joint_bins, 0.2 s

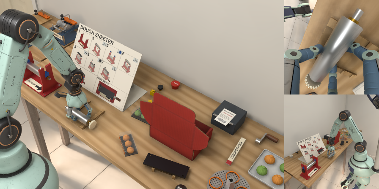R joints 43 22 131 15 22 -10, 248 -252 882, 1 0 -100, 68 -73 0, 50, tips 0 -28 147, 29 20 149, -29 21 149. Torso joints 282. Base. Camera -906 -423 2076, 72 -8 -69, -11 -99 0

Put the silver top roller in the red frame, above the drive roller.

129 120 128 124 135 132 63 128 128 128 128 128 128 128 128 128 128 128 128 128
